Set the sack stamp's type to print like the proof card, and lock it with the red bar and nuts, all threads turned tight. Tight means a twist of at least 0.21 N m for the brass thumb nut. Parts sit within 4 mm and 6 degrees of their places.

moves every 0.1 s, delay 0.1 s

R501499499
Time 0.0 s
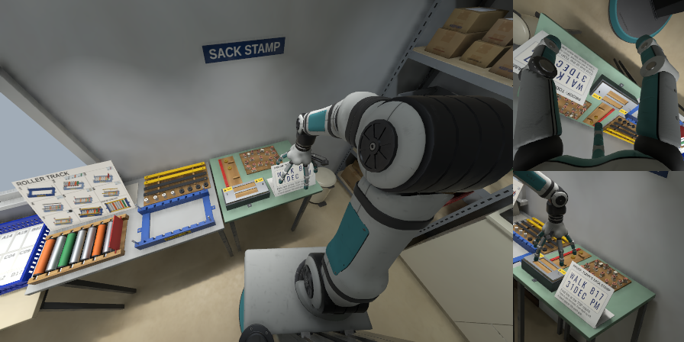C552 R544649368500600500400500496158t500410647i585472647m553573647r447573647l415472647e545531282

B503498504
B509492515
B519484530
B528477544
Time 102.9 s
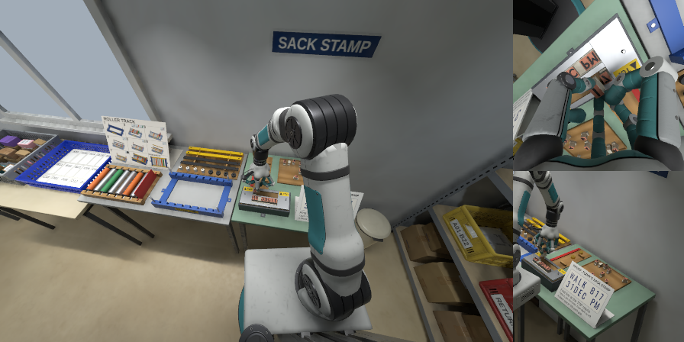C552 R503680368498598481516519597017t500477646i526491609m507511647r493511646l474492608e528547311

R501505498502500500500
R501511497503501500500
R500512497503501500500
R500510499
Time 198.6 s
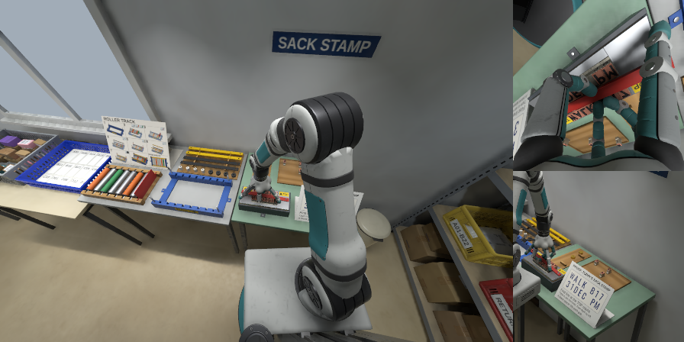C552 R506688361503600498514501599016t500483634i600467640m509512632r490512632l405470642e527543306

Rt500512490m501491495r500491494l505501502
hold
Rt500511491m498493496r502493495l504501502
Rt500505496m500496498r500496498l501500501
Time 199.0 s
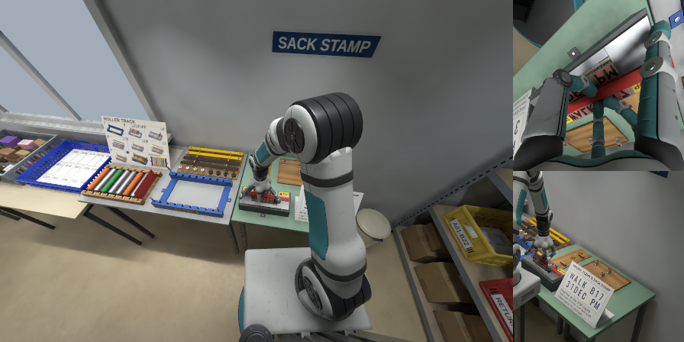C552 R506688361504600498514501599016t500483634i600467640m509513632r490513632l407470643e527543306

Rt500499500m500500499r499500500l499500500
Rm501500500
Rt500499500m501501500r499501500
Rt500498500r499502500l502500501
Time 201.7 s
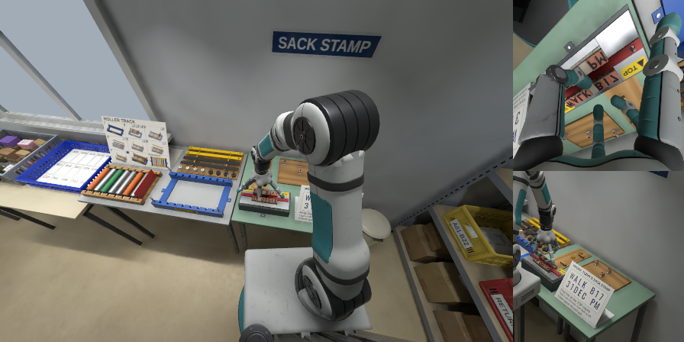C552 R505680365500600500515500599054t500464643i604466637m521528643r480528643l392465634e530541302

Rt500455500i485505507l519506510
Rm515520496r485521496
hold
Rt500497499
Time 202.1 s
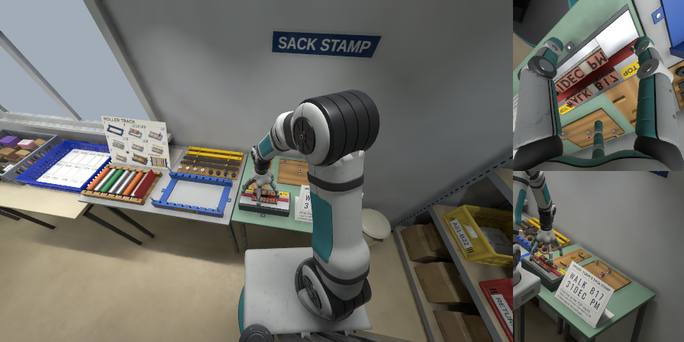C552 R505680365500600500515500599158t500412647i584473648m551570648r449570647l414472646e530541302

hold
R508499495500497500500
R518499490500493500500
R528500486500486500500
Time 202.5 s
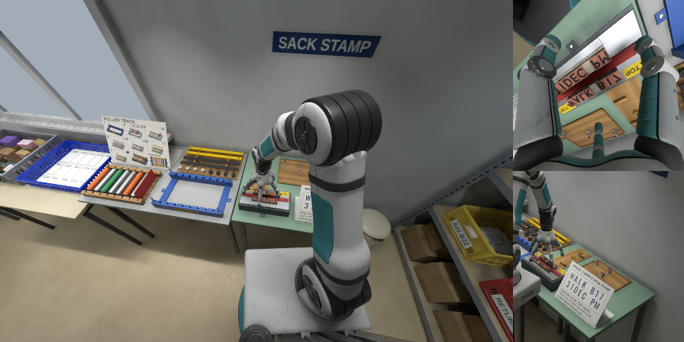C552 R508680363500600500512500599158t500410647i585473647m553572647r447573647l415472646e530540302

R535503483501480500500
R536506482500481500500
R531508484500486500500
R520506489500493500500
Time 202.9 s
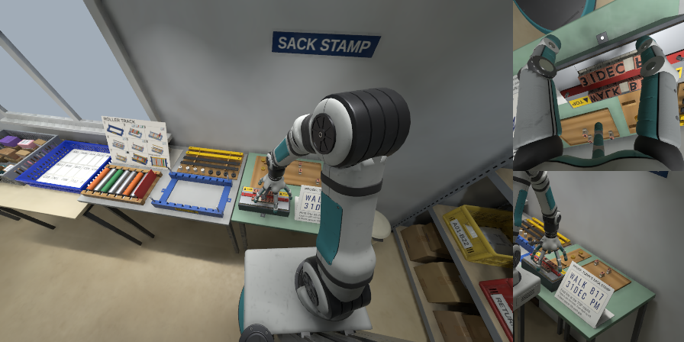C552 R521682357500600500487500599158t500410647i585473647m553572647r447573647l415472646e536538299

hold
R502499499
hold
hold
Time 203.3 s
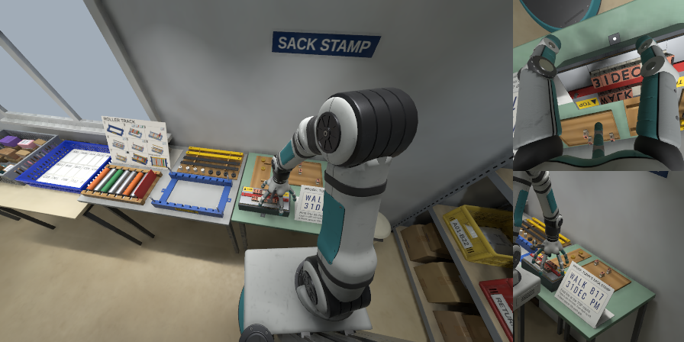C552 R525684355500600500483500599158t500410647i585473647m553572647r447573647l415472646e538537298

R505499499
R510499498
R513499497
R513499497
R511499497
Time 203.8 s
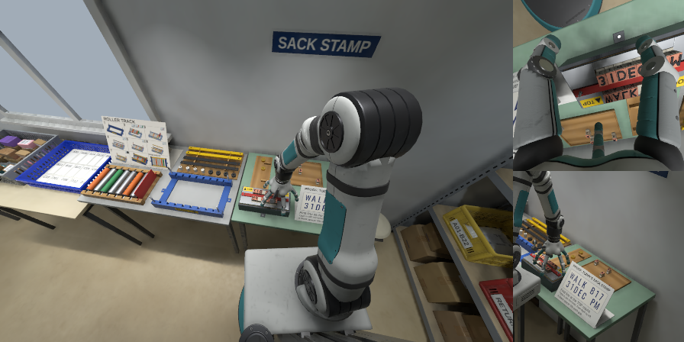C552 R527684355500600500483500599158t500410647i585473647m553572647r447573647l415472646e539537298

R511500498l499500500
R507500498
R502499499
R496496500
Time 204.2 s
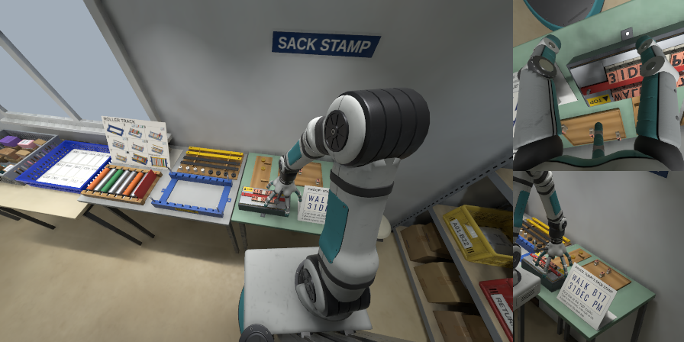C552 R531684354500600500483500599158t500410647i585473647m553572647r447573647l415472647e540537298

R491492500
R491490500
R493488500
R496491500500499500500
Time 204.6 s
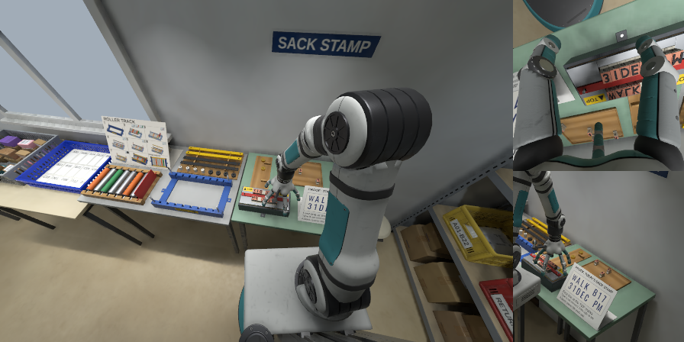C552 R528681354500600500483500599158t500410647i585473647m553572647r447573647l414472647e539536296

hold
R500499499500500500500
hold
Rt500502500i497501500m499498499r502497500l503501500
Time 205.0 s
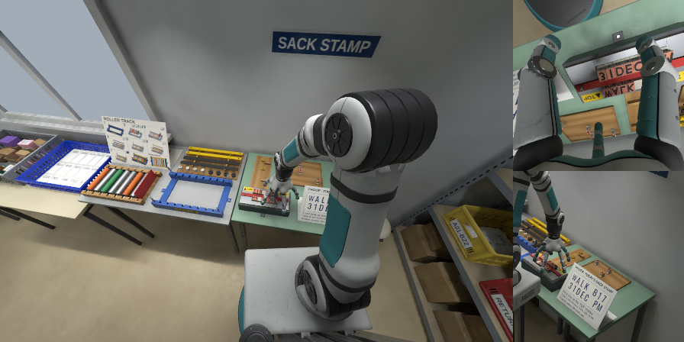C552 R527679355500600500482500598158t500410647i585473647m553572647r447573647l414472647e539535294

Rt500507502i492502502m496495502r505493502l508502502
Rt500531507i480506505m488483505r512483505l520506505
Rt500533507i480506505m488483505r512483505l520506505
Rt500533503i480507503m487483503r512483503l520507503
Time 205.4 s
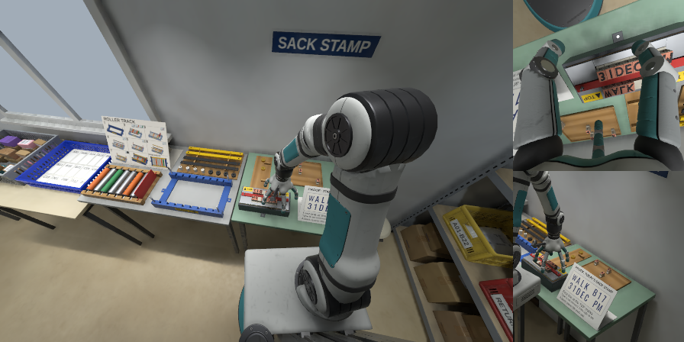C552 R527679355500600500483500598144t500422650i576475649m548566649r453565649l423475649e539535294

Rt500527499i483506501m487483501r512483501l520507501
Rt500520498i487504500m487483500r512483500l520507500
Rt500515496i490503499m488483499r512483499l520506499
Rt500512494i492502498m488483497r512484497l519506497
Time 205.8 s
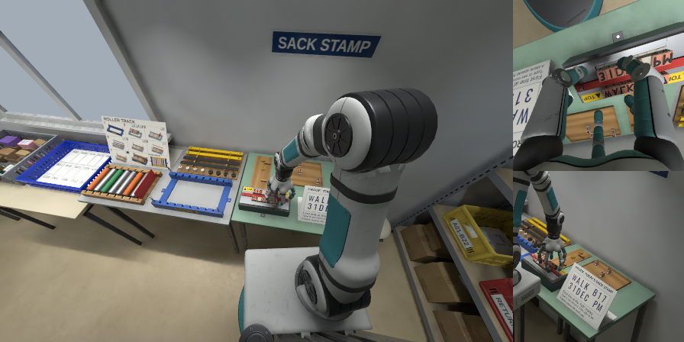C552 R527679355500600500483500598081t500461653i553483652m531543652r469543652l449484652e539535294

Ri494502498m488484496r512484496l516505496
Ri494502498m490487496r510487496l512504496
Ri494502497m494492497
Ri495502497
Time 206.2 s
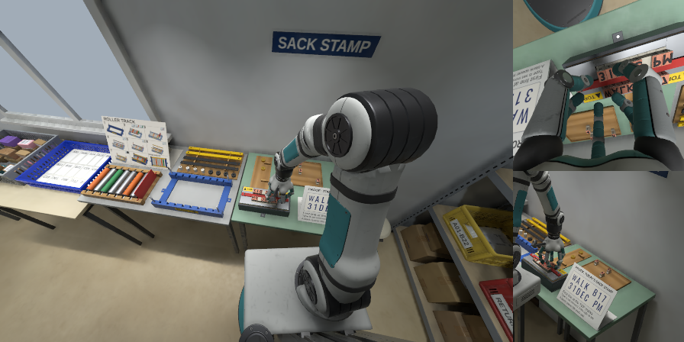C552 R527679355500600500483500598041t500473647i545485650m517524648r483524648l470490648e539535294

R501499500i496501498
R499501510500498500500
R497504525500495500500
R493508542500489500500
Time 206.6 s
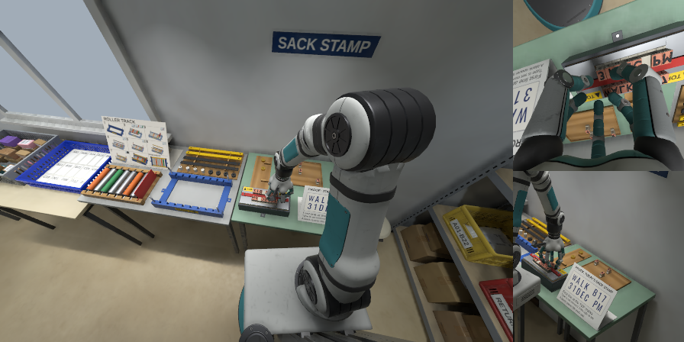C552 R527679357500600500482500598035t500473647i539487647m515520647r486520647l473491647e539536296

R491511555500483500500
R489513562500480500500
R489513564501479501500
R489513564501478501500
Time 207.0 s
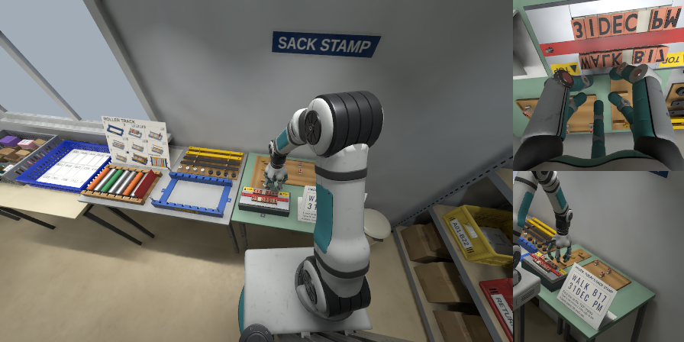C552 R523684378500600499460501592035t500473647i539487647m515520647r486520647l473491647e536546312

R489514563501478500500
R489515563501478500500
R489515562501478500500
R490514557501481500500
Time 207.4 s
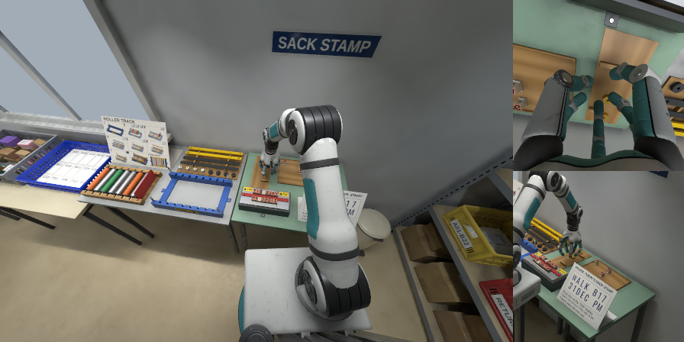C552 R518690402500600499436501577035t500473647i539487647m515520647r486520647l473491647e532563329

R491513550501484501500
R492511546501485501500
R494510540502489500500
R495508533502493500500
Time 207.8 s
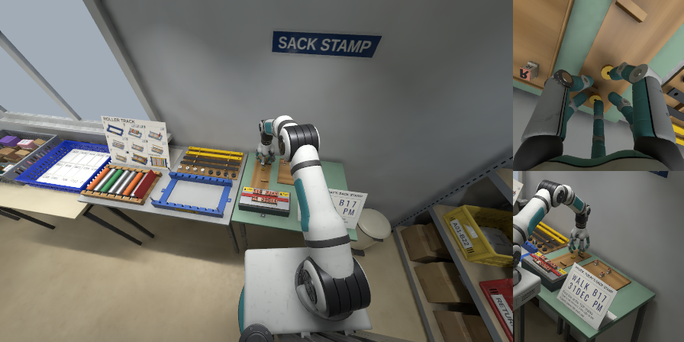C552 R513697429500600499416501554035t500473647i539487647m515520647r486520647l473491647e530585341

R497504518501496500500
hold
R501498500
hold
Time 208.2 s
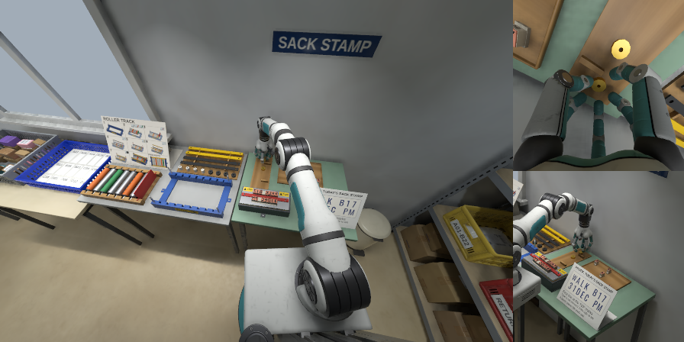C552 R511700437501600499412501548035t500473647i539487647m515520647r486520647l473491647e529598345

R501499499
R501500499
R500505499
R500510500
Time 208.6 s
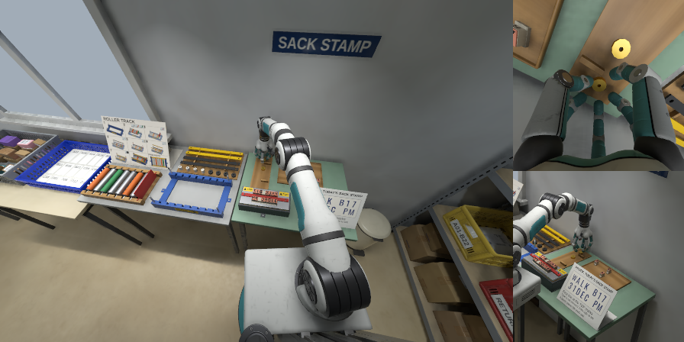C552 R511700438500600500412500548035t500473647i539487647m515520647r486520647l473491647e529599345

R500512500
R501511500
R501507500
R501504499
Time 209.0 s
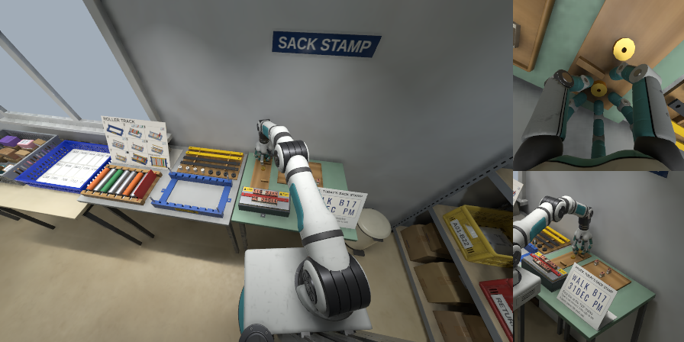C552 R511704438500600500412501548035t500473647i539487647m515520647r486520647l473491647e529603345

hold
R501499499
hold
hold
Rt500508500m495493500r505493500
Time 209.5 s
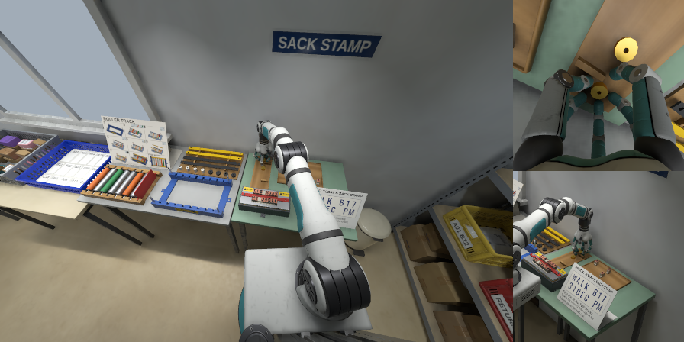C552 R511706439500600500412500548035t500473647i539487647m515520647r486520647l473491647e529604346

hold
Rr505493499
Rt500505500m496494499
Rt500507499m495492497
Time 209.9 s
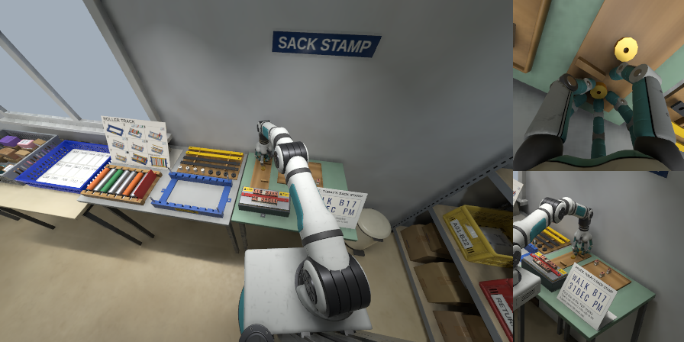C552 R511706439500600500412500548024t500479647i539487647m512516648r489515647l473491647e529604346

Rt500509497m493490495r502497498
Rt500511495m492488493r502496498
Rt500512493m492486491r503495497
Rt500513491m492485491
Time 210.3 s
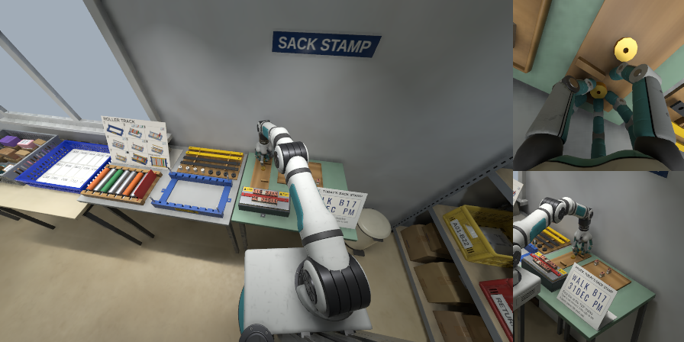C552 R511706439500600500412500548021t500480648i539487647m510516648r490514647l473491647e529604346

hold
hold
hold
R500485497500493500500
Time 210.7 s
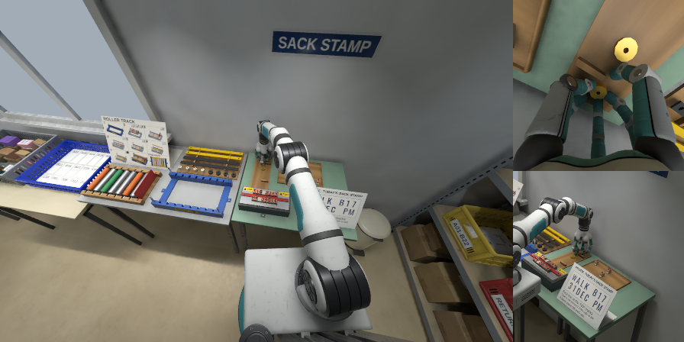C552 R511706439500600500412500548021t500480646i539487647m510515648r489514647l473491647e529604346

R499468494500484500500
R496452486500472501500
R492447474500461500500
R488450462500454500500
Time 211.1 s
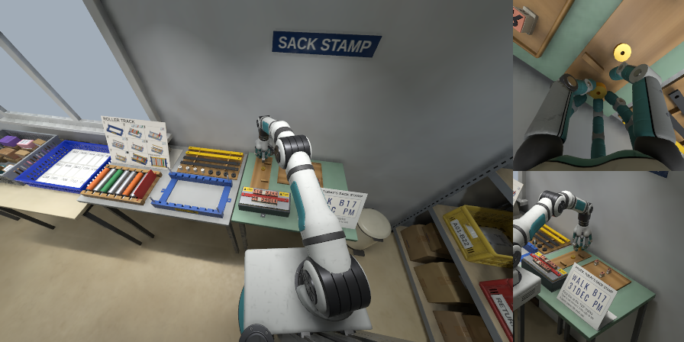C552 R511697437500600500406500533021t500480646i539487647m510516648r489514647l473491647e529592343

R485458453500452500500
R483468447500451500500
R481477442499451500500
R480488439499450500500
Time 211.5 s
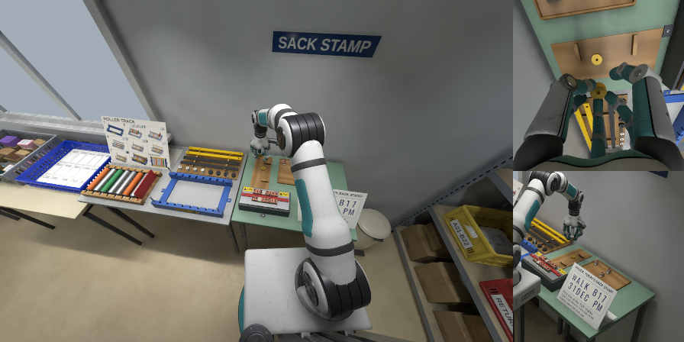C552 R505678420500600501406500467021t500480646i539487647m510516648r489514647l473491647e527566330

R480496439499450500500
R480503438499451500500
R480508438499452500500
R480512440499453500500
